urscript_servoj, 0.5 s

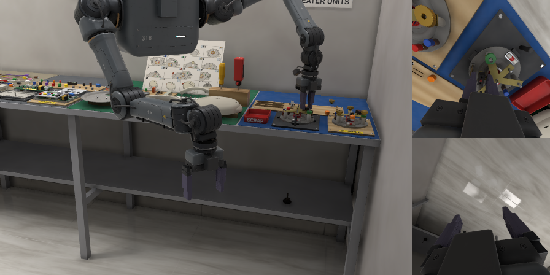R joints 30 -7 -11 69 0 -100 13, 587 -120 -3, 0 0 -100, 0 -100 0, 94. L joints 13 114 -59 113 -41 6 86, 224 590 65, 0 -1 -100, -26 -97 1, 23. Torso joints 538. Base. Camera 1499 -656 531, -81 48 -34, 50 86 2
servoj([0.5245, -0.1158, -0.1943, 1.2072, -0.0083, -1.7431, 0.2339]) # right
rq_move(0) # right
servoj([0.2260, 1.9810, -1.0324, 1.9787, -0.7122, 0.1047, 1.4995]) # left
rq_move(192) # left
set_torso([0.538])
set_base([0.000, 0.000, 0.0000])

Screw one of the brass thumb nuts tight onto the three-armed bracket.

servoj([0.5237, -0.1157, -0.1944, 1.2083, -0.0082, -1.7436, 0.2339]) # right
servoj([0.2564, 2.0453, -1.0698, 2.0392, -0.6941, 0.1152, 1.5561]) # left
rq_move(161) # left
